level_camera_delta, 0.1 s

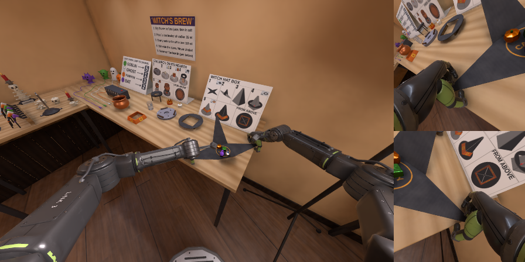R 326 582 524, -2 100 -1, -21 0 98, 28, tips 16 17 107, 16 77 107, 6 43 74, -10 40 66, -22 39 59. L -30 583 442, 1 100 1, 23 1 -97, 21, tips 17 -22 106, 17 -72 107, 6 -43 74, -10 -40 66, -22 -39 60. Base. Head -3 41. Camera 578, 0 66 75, 100 0 0

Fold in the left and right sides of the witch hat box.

R500506500499500500492t501506500i500496501m500500500r500500500l500500500 L500505499499500500499t500502501i501504501m500500500r500500500l500500500 B500500500
